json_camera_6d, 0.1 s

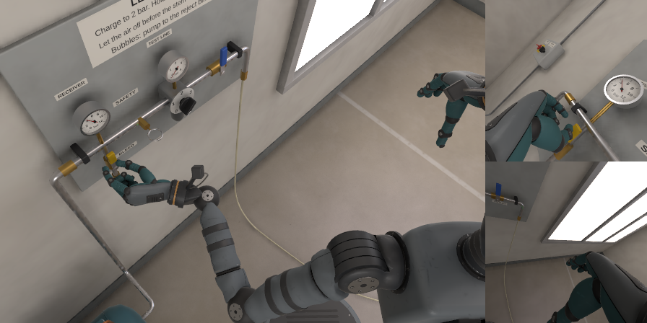R 369 -89 714, -9 49 86, -2 -87 49, 96, tips 15 -12 123, 21 106 124, 4 106 125, -13 107 122, -28 104 102. L -291 8 855, -72 -63 28, 66 -50 56, 2, tips 16 -42 120, 15 -73 125, 6 -44 74, -10 -40 66, -21 -39 60. Camera 1866, 9 -49 -87
{"right": {"position": [0.369, -0.089, 0.714], "rotation": [-0.996, -0.023, -0.090, -0.025, -0.869, 0.494], "gripper": 0.096, "thumb": [0.015, -0.012, 0.123], "index": [0.021, 0.106, 0.124], "middle": [0.004, 0.106, 0.125], "ring": [-0.013, 0.107, 0.122], "little": [-0.028, 0.104, 0.102]}, "left": {"position": [-0.291, 0.008, 0.855], "rotation": [0.210, -0.588, -0.781, 0.662, -0.502, 0.556], "gripper": 0.002, "thumb": [0.016, -0.042, 0.120], "index": [0.015, -0.073, 0.125], "middle": [0.006, -0.044, 0.074], "ring": [-0.010, -0.040, 0.066], "little": [-0.021, -0.039, 0.060]}}

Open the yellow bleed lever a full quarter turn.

{"right": {"position": [0.371, -0.088, 0.713], "rotation": [-0.996, -0.026, -0.090, -0.022, -0.870, 0.493], "gripper": 0.096, "thumb": [0.015, -0.012, 0.123], "index": [0.021, 0.106, 0.124], "middle": [0.004, 0.106, 0.125], "ring": [-0.013, 0.107, 0.122], "little": [-0.028, 0.104, 0.102]}, "left": {"position": [-0.262, 0.034, 0.846], "rotation": [0.209, -0.592, -0.778, 0.663, -0.499, 0.558], "gripper": 0.018, "thumb": [0.015, -0.022, 0.123], "index": [0.015, -0.082, 0.125], "middle": [0.006, -0.044, 0.074], "ring": [-0.010, -0.041, 0.066], "little": [-0.021, -0.039, 0.060]}}
